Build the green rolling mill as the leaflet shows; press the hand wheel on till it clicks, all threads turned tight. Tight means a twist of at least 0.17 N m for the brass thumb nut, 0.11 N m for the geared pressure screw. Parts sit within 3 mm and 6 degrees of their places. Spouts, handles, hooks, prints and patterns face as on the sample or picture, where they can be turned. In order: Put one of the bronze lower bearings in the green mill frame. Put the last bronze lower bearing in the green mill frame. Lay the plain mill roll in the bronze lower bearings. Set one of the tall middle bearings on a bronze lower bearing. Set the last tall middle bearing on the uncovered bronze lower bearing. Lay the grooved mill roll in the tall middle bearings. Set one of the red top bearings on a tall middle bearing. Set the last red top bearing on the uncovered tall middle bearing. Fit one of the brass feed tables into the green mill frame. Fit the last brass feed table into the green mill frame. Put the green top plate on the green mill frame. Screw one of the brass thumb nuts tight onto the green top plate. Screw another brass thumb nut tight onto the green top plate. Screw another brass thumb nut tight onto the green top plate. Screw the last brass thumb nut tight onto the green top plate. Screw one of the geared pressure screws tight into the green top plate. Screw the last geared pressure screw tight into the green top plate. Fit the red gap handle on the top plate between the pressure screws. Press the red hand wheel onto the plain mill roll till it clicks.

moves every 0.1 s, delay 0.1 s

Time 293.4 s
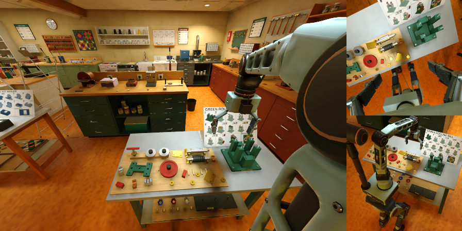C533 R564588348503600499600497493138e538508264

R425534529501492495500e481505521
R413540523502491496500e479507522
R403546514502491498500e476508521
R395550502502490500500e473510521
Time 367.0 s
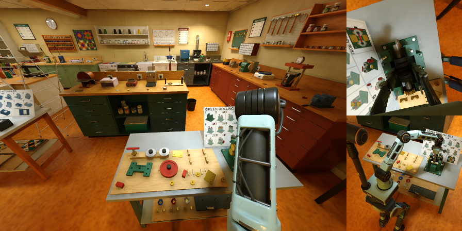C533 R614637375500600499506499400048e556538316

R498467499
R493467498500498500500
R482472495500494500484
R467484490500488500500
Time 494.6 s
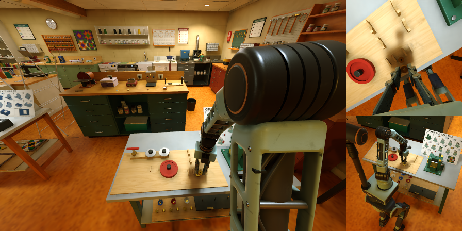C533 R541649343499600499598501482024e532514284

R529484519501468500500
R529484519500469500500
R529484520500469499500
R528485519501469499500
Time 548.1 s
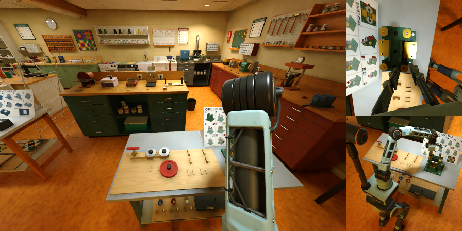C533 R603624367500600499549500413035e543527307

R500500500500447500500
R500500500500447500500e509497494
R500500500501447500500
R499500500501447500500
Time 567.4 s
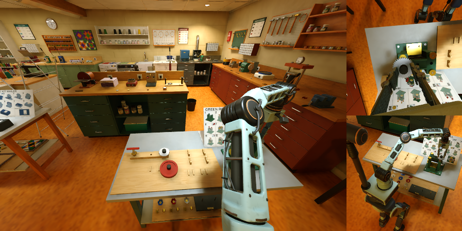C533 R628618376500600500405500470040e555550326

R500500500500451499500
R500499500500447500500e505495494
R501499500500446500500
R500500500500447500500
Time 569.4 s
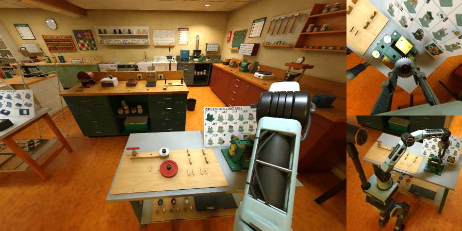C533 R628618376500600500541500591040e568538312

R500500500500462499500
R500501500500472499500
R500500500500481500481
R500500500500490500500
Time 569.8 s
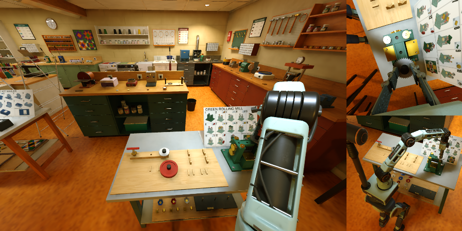C533 R628618376501600500490500599040e570537310

R500500500500496500500
hold
hold
hold
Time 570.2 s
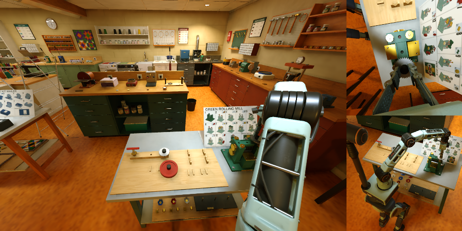C533 R628618376501600500483500599027e570537309

hold
R500500499500514500500
R500500499500529500500
R500500499500541501500
R500500499500549501500
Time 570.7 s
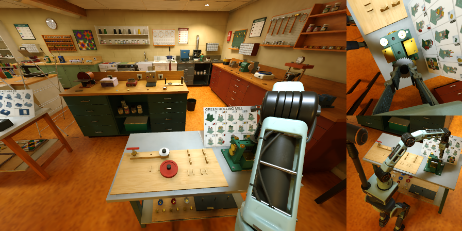C533 R628618376501600500512500599027e569537310

R500500499500553500500
R500500498500553500500e490503508
R500500498500555500500
R499500498499555500500
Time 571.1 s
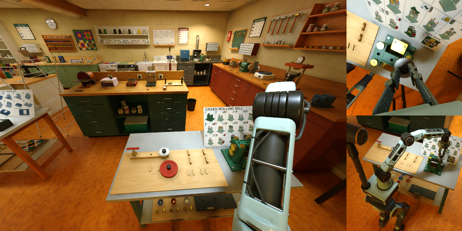C533 R628618376500600501579499561027e566538313

R499500497499553501500
R499500497500554501500
R499500497500555501500
R498500497499554501500
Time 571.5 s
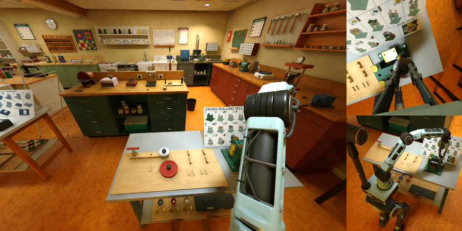C533 R628618376501600501599499485027e563539315

R498500497499554501500e492508510
R498501497499553502500
R497501497499554502500
R497501498500555501500
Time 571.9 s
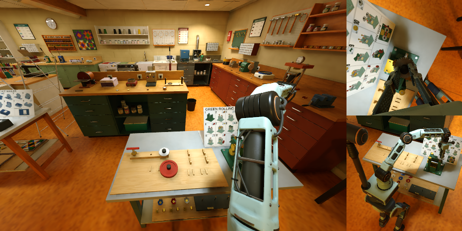C533 R628618376501600500557499418027e560542319

R497501498500554501500
R497501498500554501500e493508508
R497501498500553502500
R497501499500554501500
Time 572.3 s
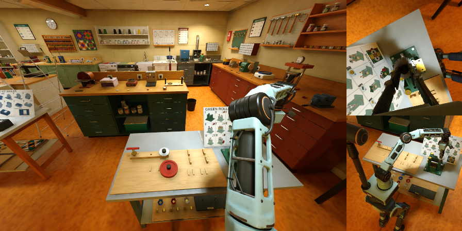C533 R628618376501600500480500402027e558545322

R497501499500555501500
R497501499500554501500e493508508
R497501500500547501500
R497501500500540501500
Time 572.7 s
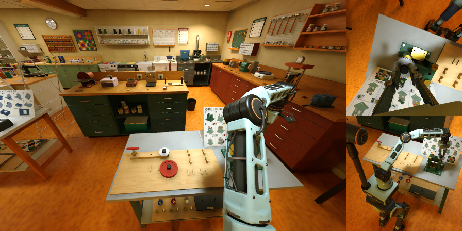C533 R628618376501600500416501446027e556548324

R498501500500530501500
R498501500500520501513
R498501500500510501500
hold
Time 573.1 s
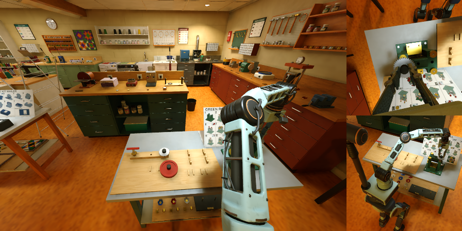C533 R628618376501600500402501482029e554550326

R500500501500501500500
R501499501500498500500
R500500500500486500500
R500500499500473500500
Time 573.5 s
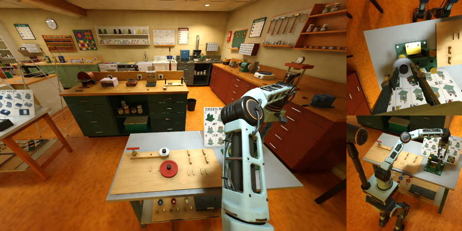C533 R628618376500600500402500480040e555550326

R500500500500460499500e502496497
R500500500500451500500
R500500500499448500500
R501499500500446499500
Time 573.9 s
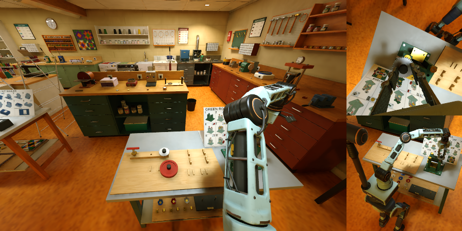C533 R628618376500600500434500425040e556548324

R500500500500447500500
R499499499500447500500e504494495
R500500500500447500500
R499500501500446500500
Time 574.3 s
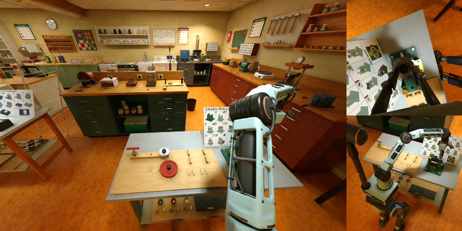C533 R628618376500600500509500400040e558544321

R500500500500447499500
R500500500500447499500
R500499500500447500500
R501500500499447500500e506497495
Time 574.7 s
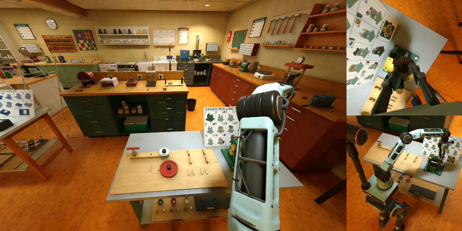C533 R628618376501600500579499438040e561541318

R500500500500447500500
R499500500500447500500
R500500499500448499500
R500500500500447500500
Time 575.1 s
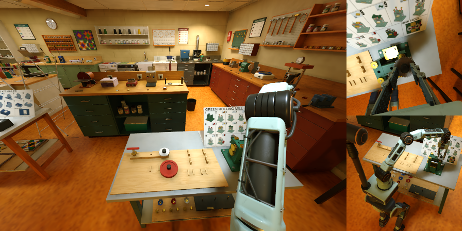C533 R628618376500600500600500505040e564540315

R500499500500447500500e506498495
R500500500500447500500
R499500500500446499500
R500500500500449499500
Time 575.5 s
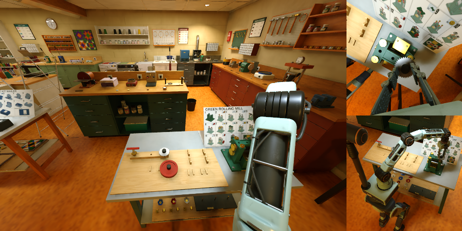C533 R628618376500600500565500576040e567538313

R500500500500455500500
R500500501500460500500
R500500500500471500500
R500500500500481500481
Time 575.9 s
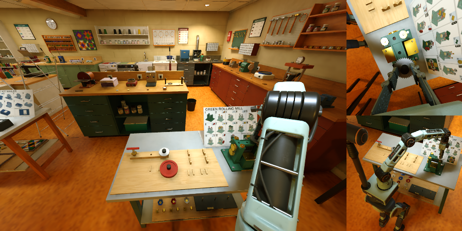C533 R628618376500600500496500600040e570537310

R500500500500490500500
hold
hold
hold
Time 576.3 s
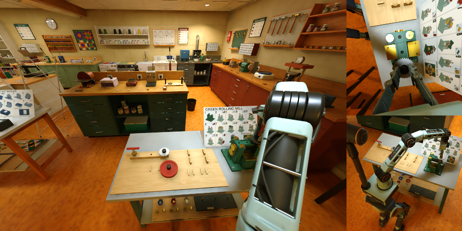C533 R628618376500600500482500598027e571537309

R500500499500514500500
R500500499500529500500
R500500499500541500500e492503507
R500500499500549500500
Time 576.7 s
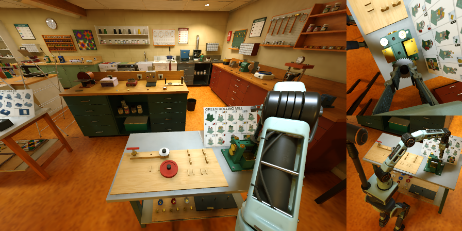C533 R628618376501600500511500599027e570537310

R500500499500553500500
R500500498500554500500
R500500498500555501500
R500500497500554501500
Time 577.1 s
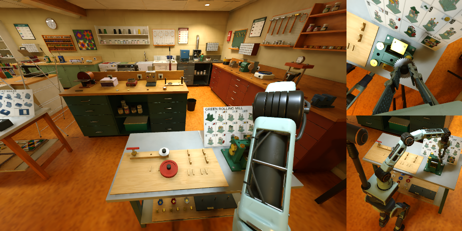C533 R628618376501600500578499562027e567538312

R499500497499555501500e490504509
R499500497499555501500
R499500497499554501500
R498500496499553501500
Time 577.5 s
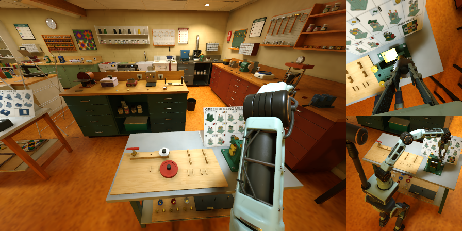C533 R628618376501600501600499495027e563540315

R498500496499555501500
R497500497499554501500e493508509
R497501497499554502500
R497501497500553502500
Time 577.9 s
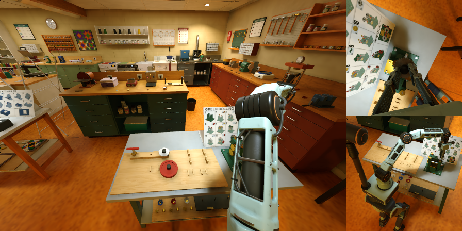C533 R628618376502600500557499418027e560542318

R497501498500554501500
R496501498500555501500e493507508
R496501498500554502500e493509509
R496501499500553502500
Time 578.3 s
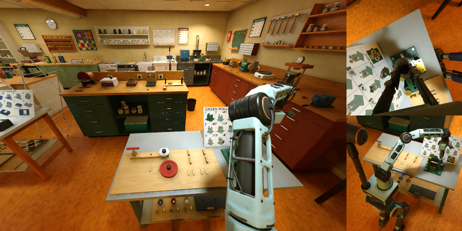C533 R628618376502600500489500401027e558545322

R496501499500554501500
R497501500500553501500
R497501500500547501500
R497501500500540501500
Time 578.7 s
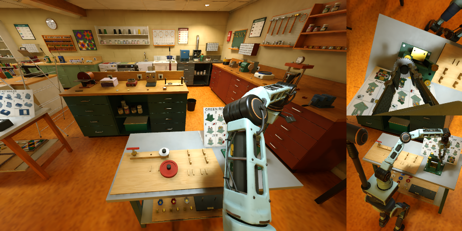C533 R628618376501600500416501446027e556548324

R497501501500529501500
R498500501500519501513e498506504
R498500501500510501500
hold
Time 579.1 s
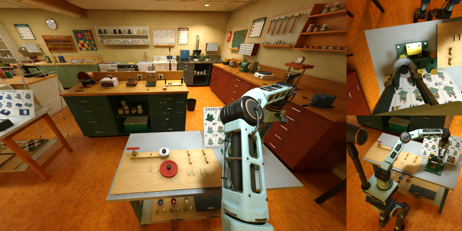C533 R628618376501600500402501480028e554550326

hold
R501500500500498500500
R500500500500486500500
R500500500500473500500
